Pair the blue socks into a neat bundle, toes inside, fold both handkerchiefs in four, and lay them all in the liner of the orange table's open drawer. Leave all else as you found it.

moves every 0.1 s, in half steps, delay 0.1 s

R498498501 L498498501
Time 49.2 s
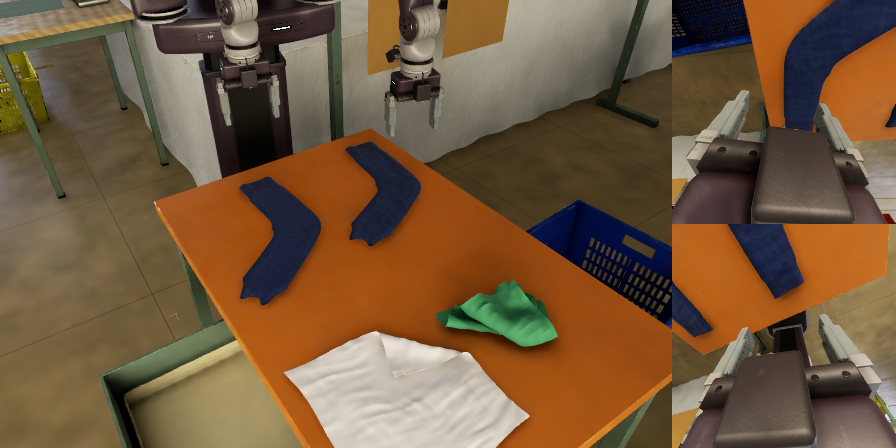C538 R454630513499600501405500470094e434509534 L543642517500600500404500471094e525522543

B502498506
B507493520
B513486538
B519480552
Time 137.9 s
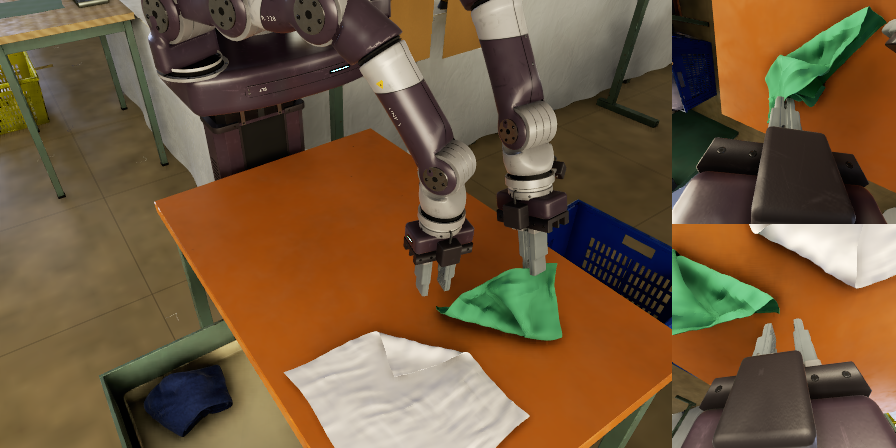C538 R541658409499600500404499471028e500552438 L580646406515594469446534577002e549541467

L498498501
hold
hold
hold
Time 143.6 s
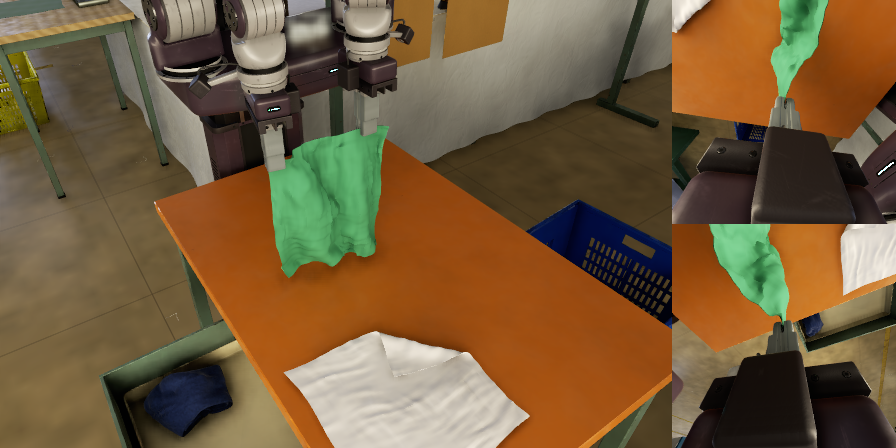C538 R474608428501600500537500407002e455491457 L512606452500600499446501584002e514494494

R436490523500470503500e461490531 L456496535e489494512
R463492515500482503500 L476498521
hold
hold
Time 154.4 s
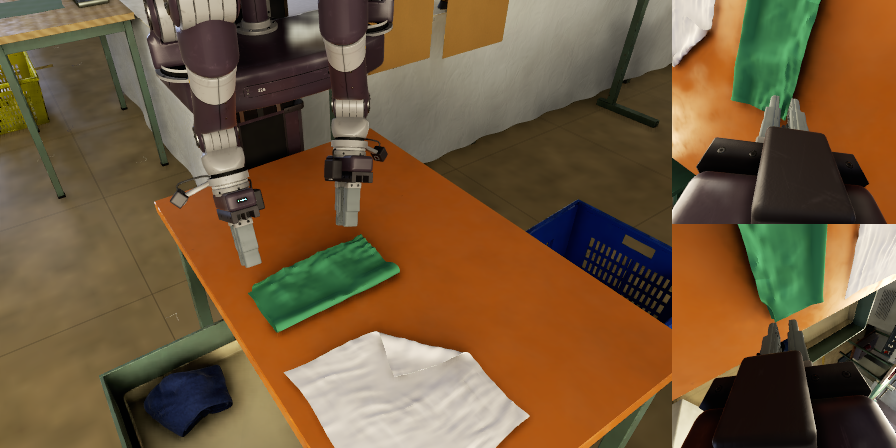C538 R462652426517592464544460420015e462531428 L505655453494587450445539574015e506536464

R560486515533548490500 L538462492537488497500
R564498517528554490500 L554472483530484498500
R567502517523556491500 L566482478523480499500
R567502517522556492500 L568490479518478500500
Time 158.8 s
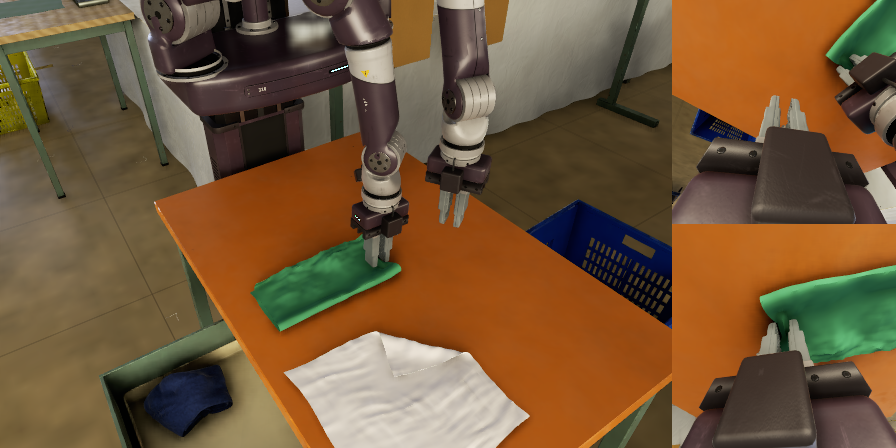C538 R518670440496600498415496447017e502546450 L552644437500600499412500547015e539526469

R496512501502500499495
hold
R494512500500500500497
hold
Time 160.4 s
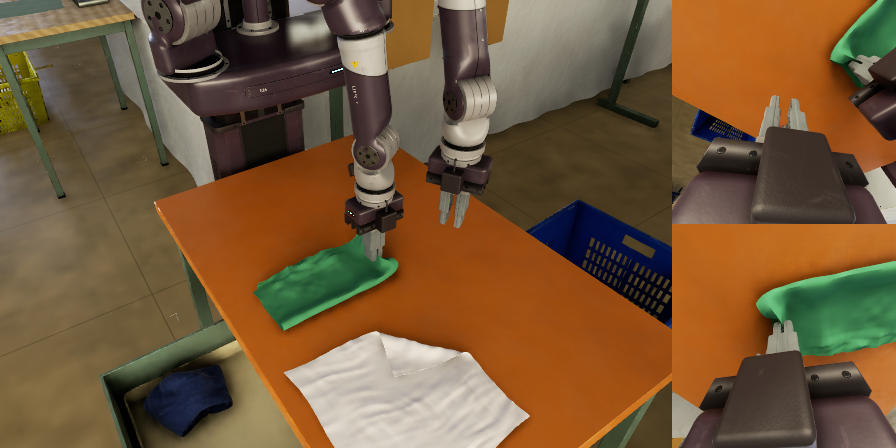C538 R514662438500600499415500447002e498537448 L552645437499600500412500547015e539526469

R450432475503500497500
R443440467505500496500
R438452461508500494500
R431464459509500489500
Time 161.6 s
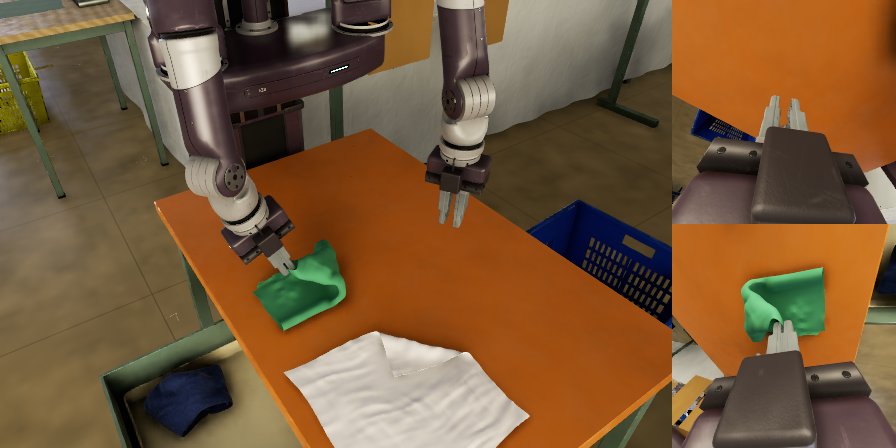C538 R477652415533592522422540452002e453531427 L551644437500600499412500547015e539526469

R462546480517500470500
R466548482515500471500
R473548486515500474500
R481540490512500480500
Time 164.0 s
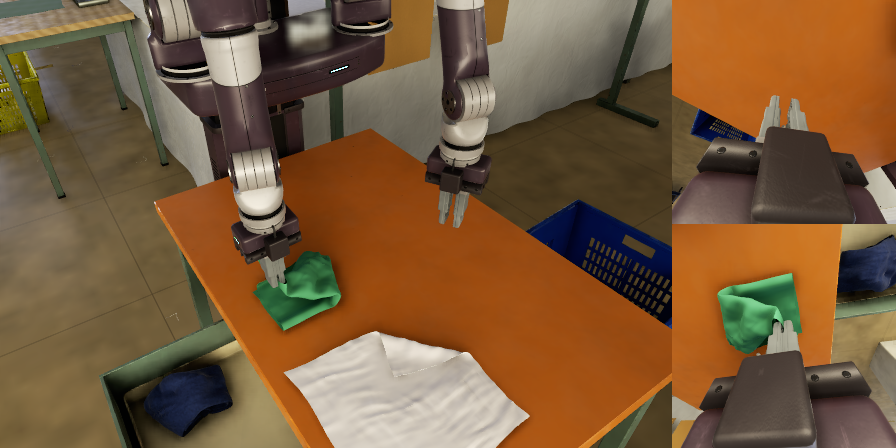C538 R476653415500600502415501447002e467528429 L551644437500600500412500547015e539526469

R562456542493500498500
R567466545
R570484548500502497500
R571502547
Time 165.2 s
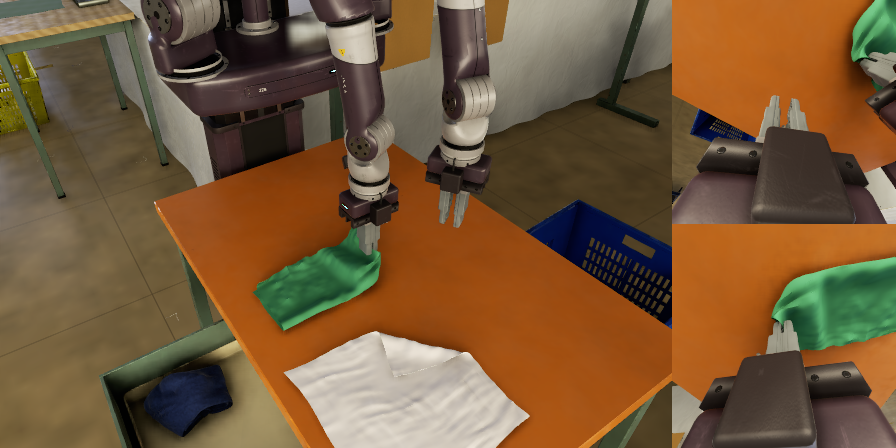C538 R514663439499600500415499447002e495537449 L552644437500600499412500547015e539526469

R515538511
hold
hold
hold
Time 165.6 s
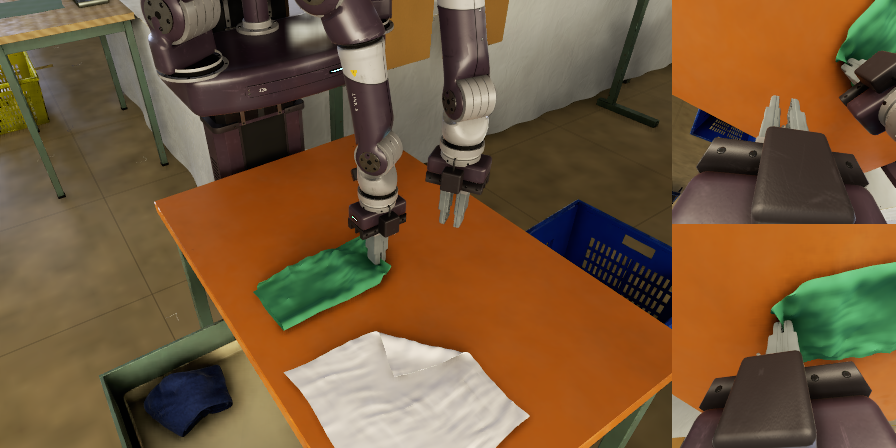C538 R517669440500600500415500447002e499545450 L552644437500600499412500547015e539526469

R498500501
hold
R497486497
R495460491
R493440485
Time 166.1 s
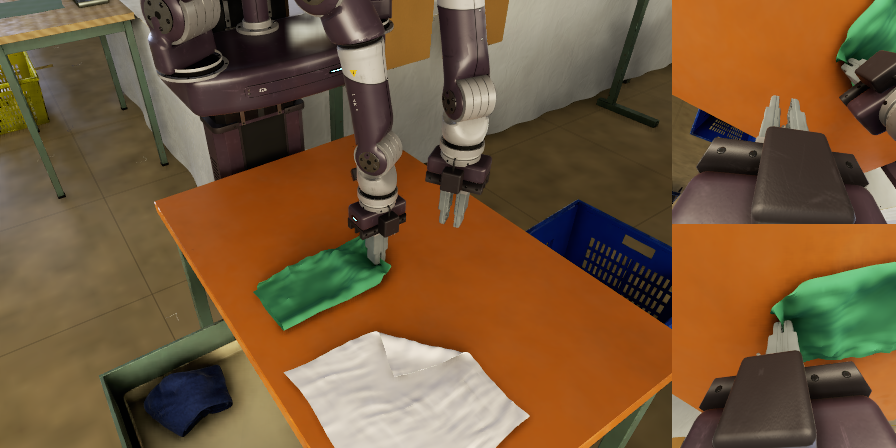C538 R517667440500600500415500447002e498542450 L552644437499600499412500547015e539526469

R489434481
R485438479
R482444479
R486460483
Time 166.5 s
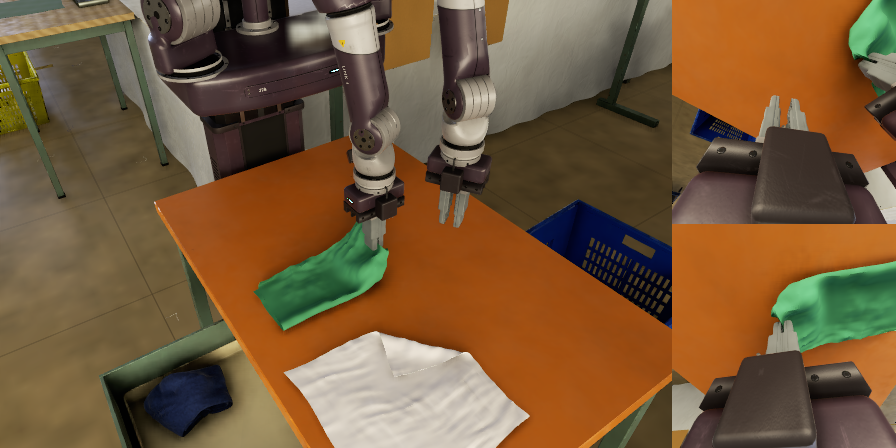C538 R515656436500600500415500447002e494533449 L552644437499600499412500547015e539526469

R494480492
hold
hold
hold
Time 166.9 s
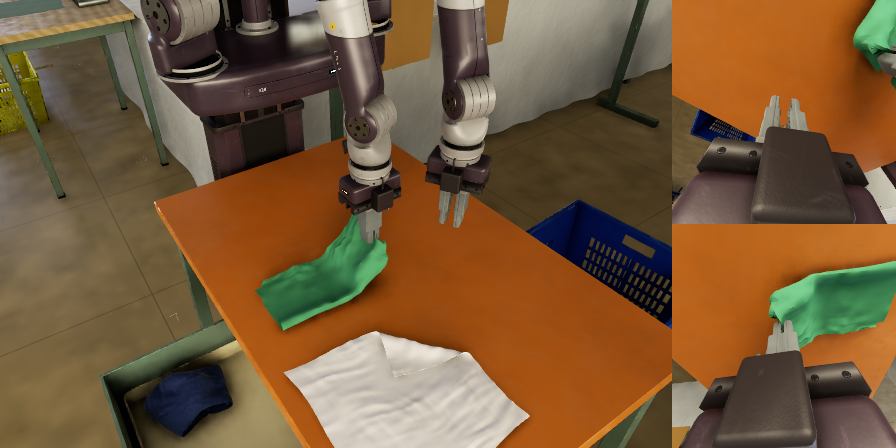C538 R514651434500600500415500447002e491529449 L552644437500600499412500547015e539526469

R505522512
R510546521
R514560525
R515562527
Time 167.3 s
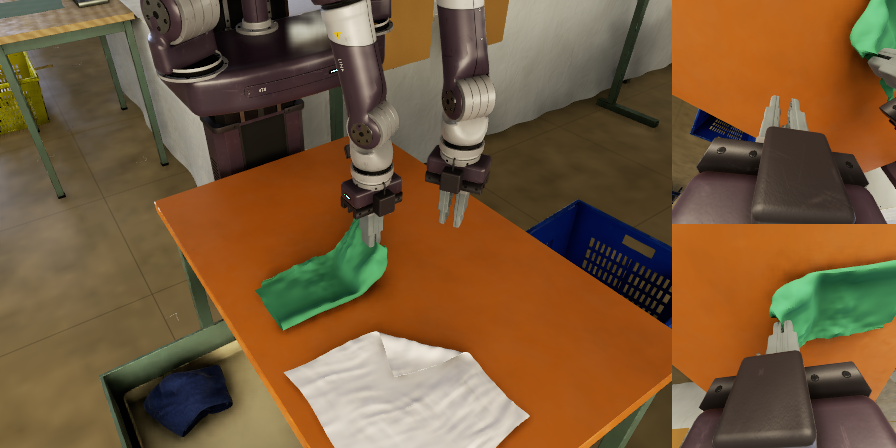C538 R515655436499600500415500448002e493533449 L551644437500600499412500547015e539526469

R511558522
R506546516
R501526507
hold
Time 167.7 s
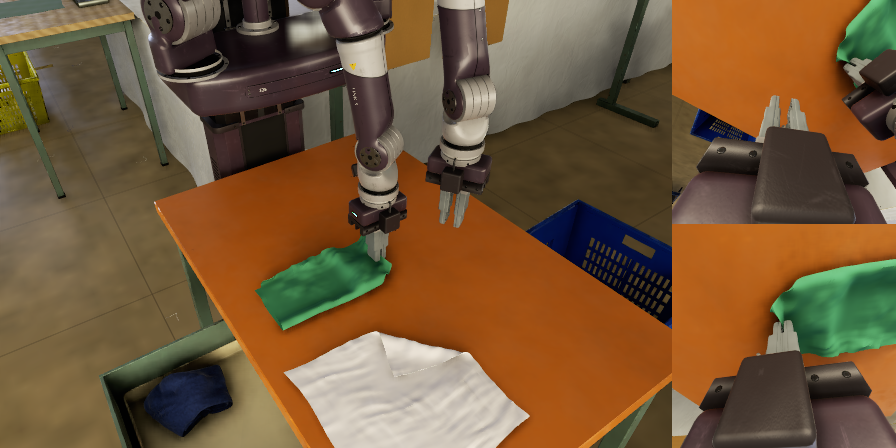C538 R517667440499600500415500447002e498543450 L552644437500600499412500547015e539526469

hold
hold
hold
R498498501500500500526 L498498501502500499515
hold
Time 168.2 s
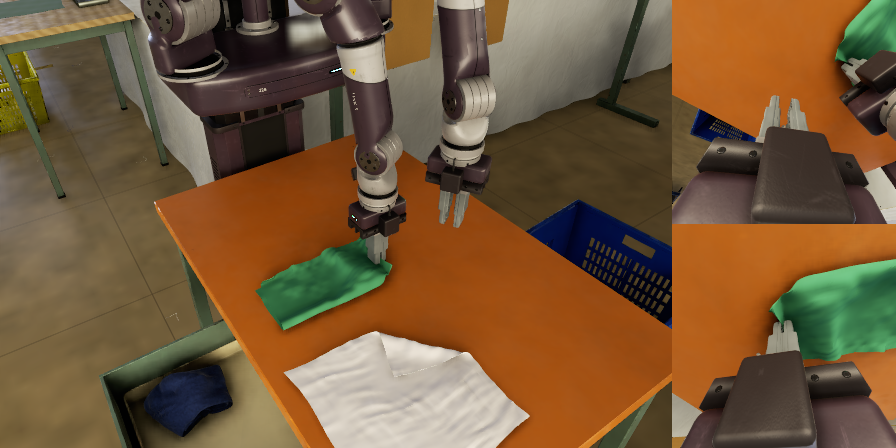C538 R517669440500600500415500447002e499545450 L552644437500600499412500547015e539526469

hold
hold
R498494501 L497500503
R498466501500498500500 L487502506500506500500
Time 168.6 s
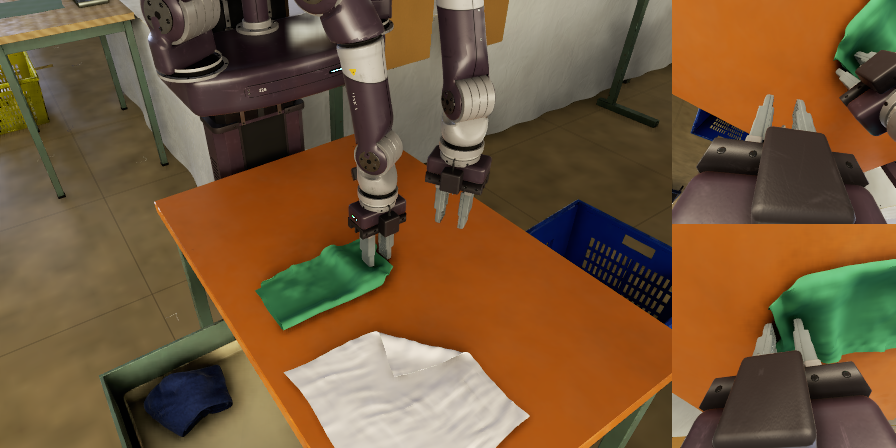C538 R517669440500600500415500447028e499545450 L552644437500600500412500547030e539526469

R493440501500494500500 L472504510500512500500
R472436495500476500500 L462506514499516498500
R450448487500456500500 L455506518499518498500
R439470481500444500500 L453508519500520500500
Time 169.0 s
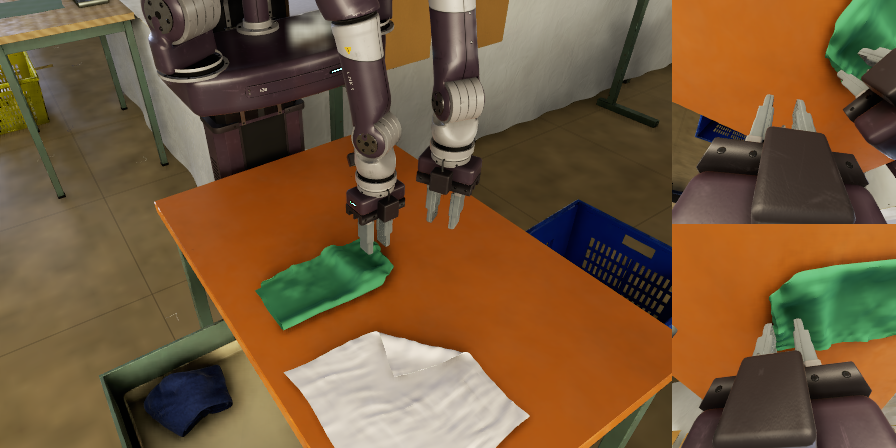C538 R515659440500600500419500441028e495535451 L547646439500600500415500553030e536526468

R436486481498440501500 L449510520501522502500
R435494482498438501500 L449510520500524500500
R436494483498438501500 L449508520500524500500
R436494483500438503500 L447510521500522500500
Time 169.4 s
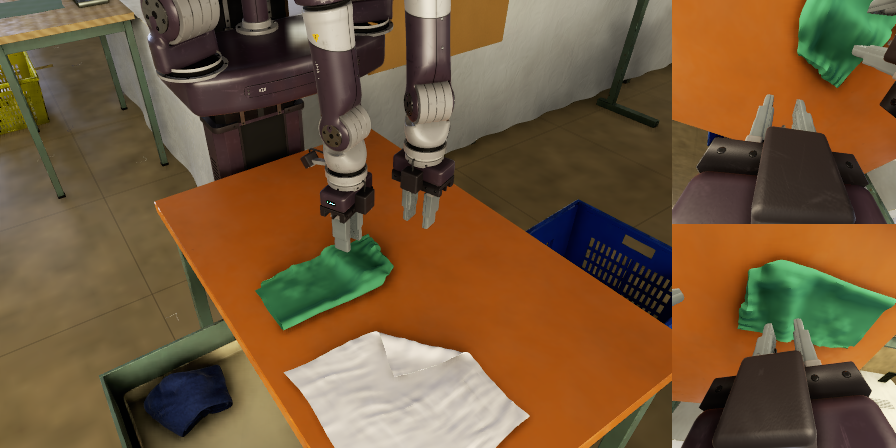C538 R503655436501600500451500413028e488530446 L537648442500600500425500566030e530526467

R436494483500438503500 L447510521498522501500
R438494482500440500500e460494474 L447510521498522501500e483500496
R438494482500440500500e449496483 L450512521500522500500e485502494
R436494481500438500500e443498491 L450514519502518499500e481506493
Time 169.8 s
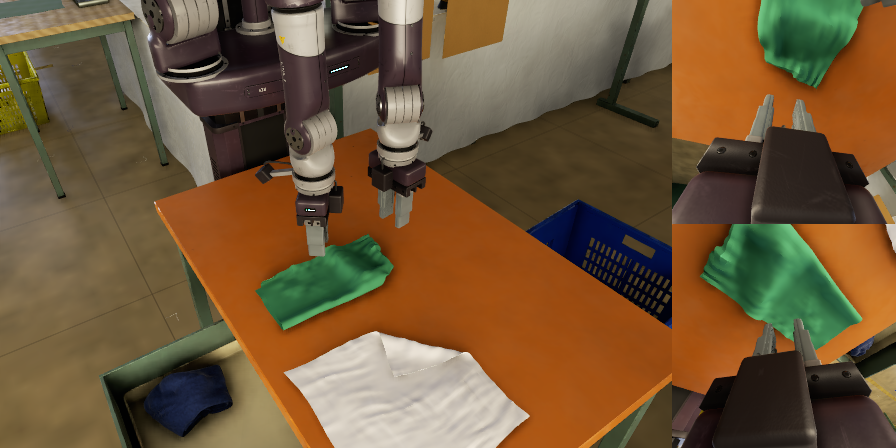C538 R489654432500600500493500400028e481528440 L526650447500600499436500577030e523526466

R436494481498438501500e444496487 L453516519502514499500
R431500480498440501500e451500473 L459516516500510500500
R428508480500446500500 L468518514500506500500
R436518481500462500500 L475518511
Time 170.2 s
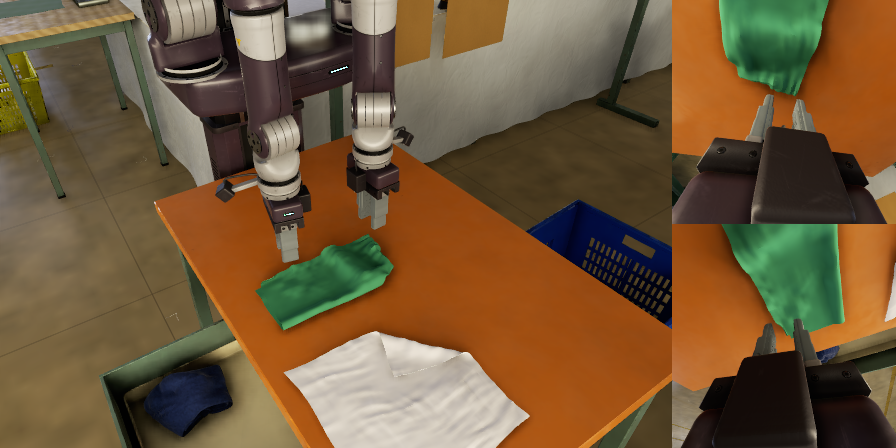C538 R475654428500600500537500407028e469527436 L516654450500600500446500584030e515528465

R452522483498480501500 L481514508
R472514492 L490506506
R490502498 L497502505
hold
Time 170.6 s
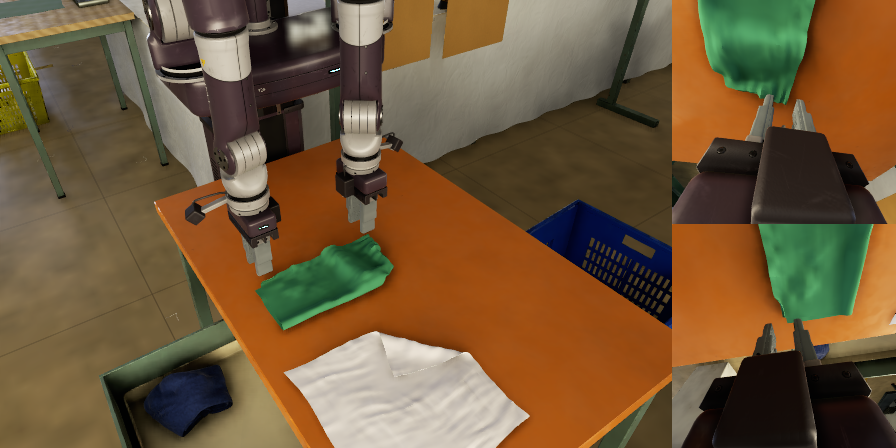C538 R465658425501600500554500416028e461531433 L512657451500600500446500584030e512531463

hold
hold
hold
R507514505500500500503 L504516502500504500500
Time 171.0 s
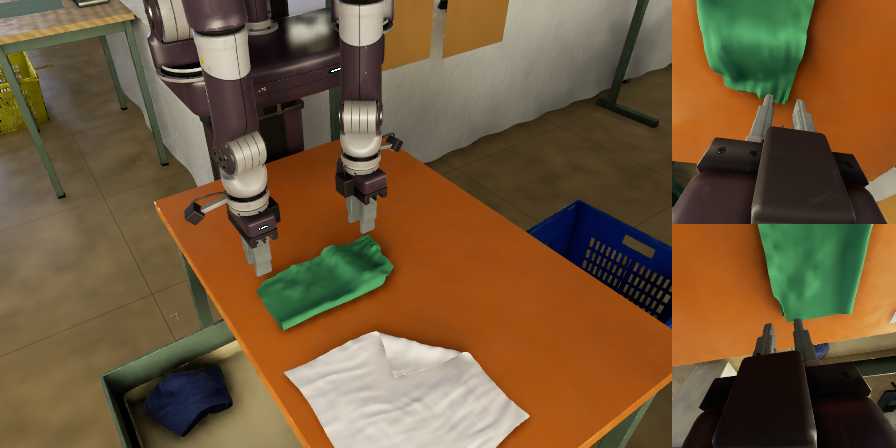C538 R465658425500600500553500415028e460531433 L512657452500600500446500584030e512531463

R512530508 L507536502498508501500
R512536508 L508542501498508501500
R508532506 L506538500500506500500
R502526506 L503530500
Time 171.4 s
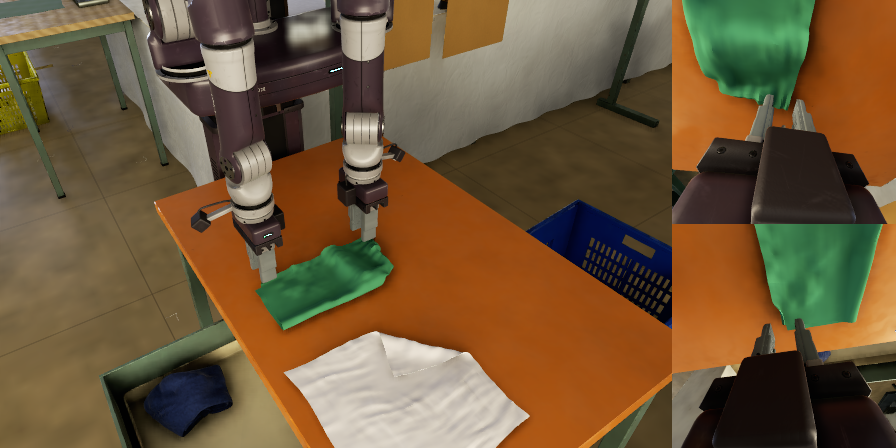C538 R467663426500600500553500415031e462536434 L513663452500600500450500587030e512537461

R500520503 L501526504
R501516502 L500520503
R501512502 L500514503
hold
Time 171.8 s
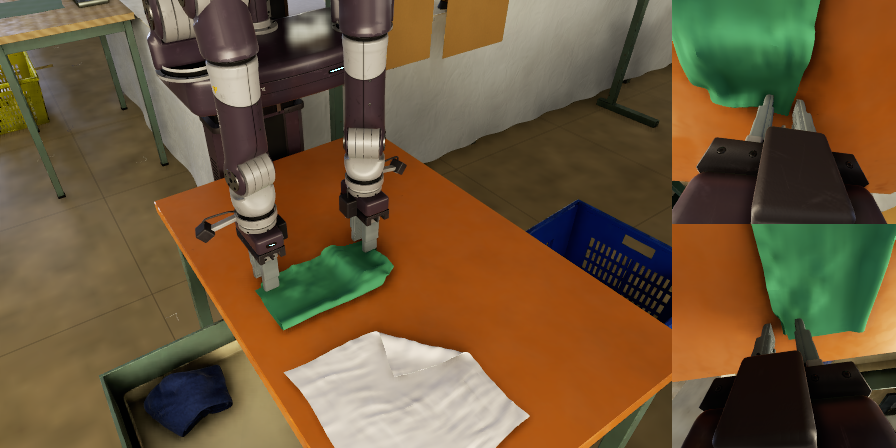C538 R467668426500600500553500415031e462541434 L513669451500600500451500587029e513543460

hold
hold
hold
R498498501500500500495 L501508504500500500495
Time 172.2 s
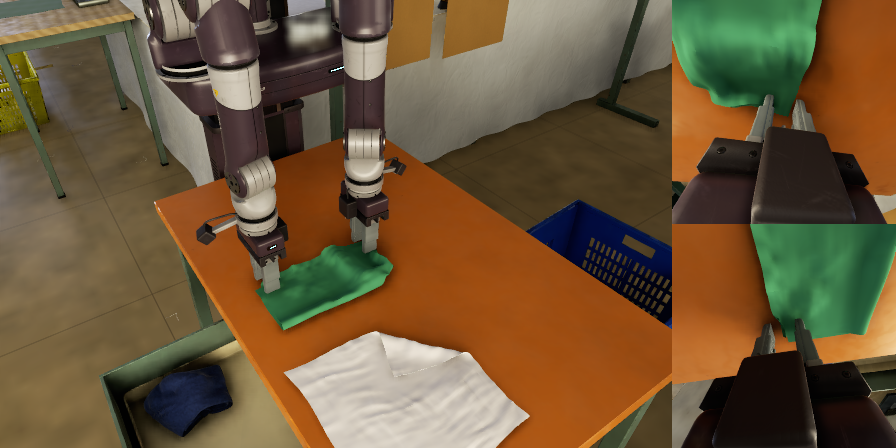C538 R467669426500600500553500415031e463542434 L513669451500600500451500587029e513543460

hold
R501500502500500500495 L500508506500500500495
R501498502
R501498502500500500495 L501508507501500502495
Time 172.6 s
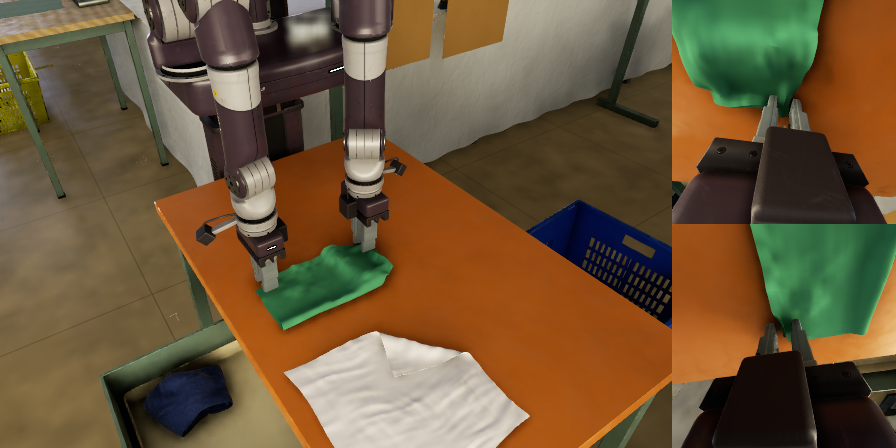C538 R467669426500600500553500415022e463542434 L513669451500600499451501587019e513543460

hold
R500498503500500500495 L499508508503500500495
R500498503
R500498503500500500496 L499508508500500500497
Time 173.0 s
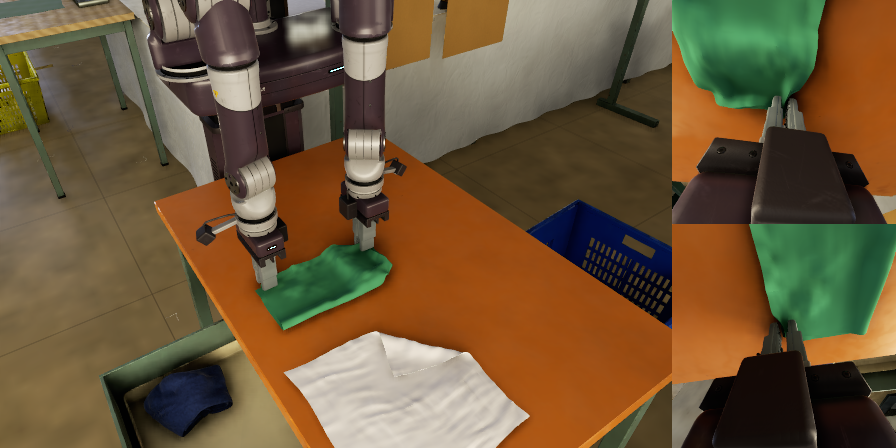C538 R467669426500600500553500415012e463542433 L513669451500600500451500587009e513543460

hold
R500498503500500500497 L501508510500500500497
hold
hold
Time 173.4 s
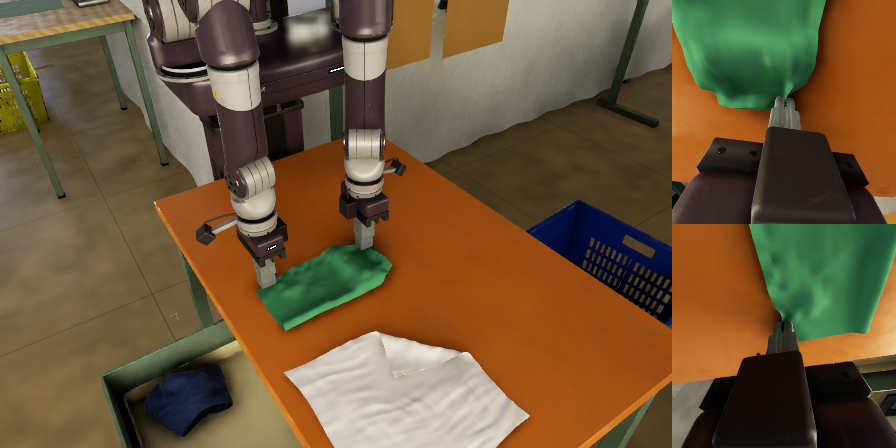C538 R467669426500600500553500415002e463542433 L513669451500600499451501587002e513543460

hold
R501498502498500501497
R500494500 L501502507503500500504
R502466499 L502474506
R503434497500500500504 L503438500
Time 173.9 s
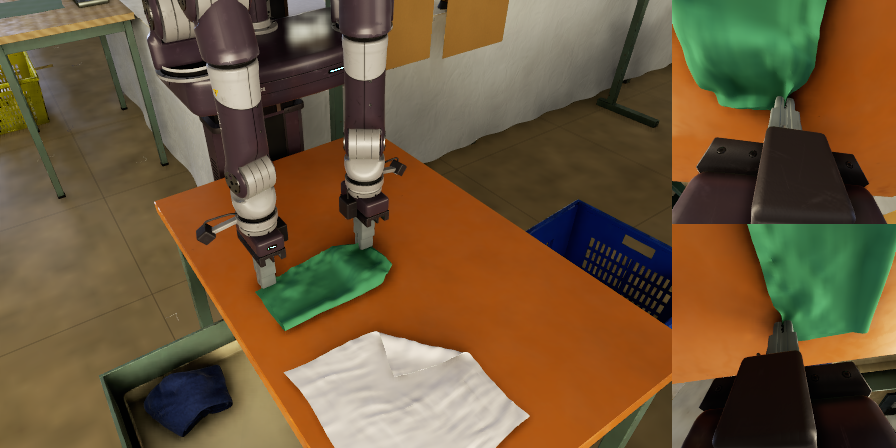C538 R467669426500600500553500415002e462542435 L513669451500600500451500587002e513543460

R505410493 L502408499500498500500
R504404492 L500402497
R502414490 L500412497500498500500
R501428492 L500424497501496502500
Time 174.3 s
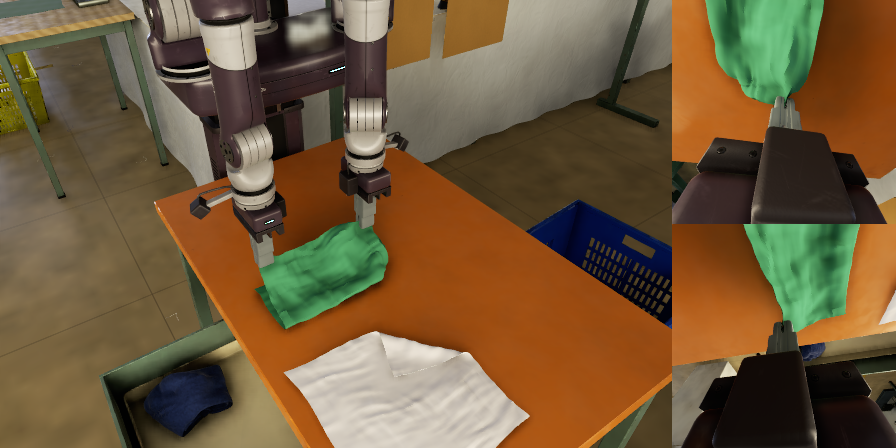C538 R468650424500600499553499415002e462522435 L514651450500600499450501587002e513524467

R502436493 L500432497
R502432496 L499430498500498500500
R500426497 L497424503500496500500
R497418500 L494416505
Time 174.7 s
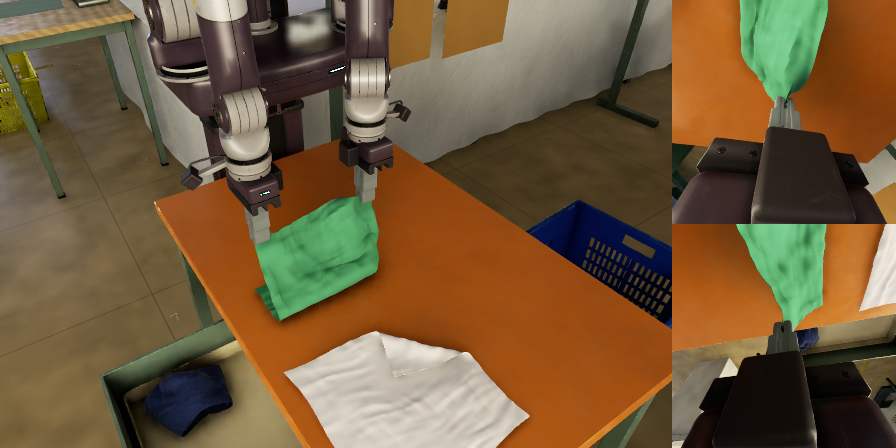C538 R468636422500600500553500415002e458510441 L514636449500600499448501586002e514511475

R494412508 L492410512
R489404518 L489404518500498500500
R484402524 L485400526
R482408528 L482406531
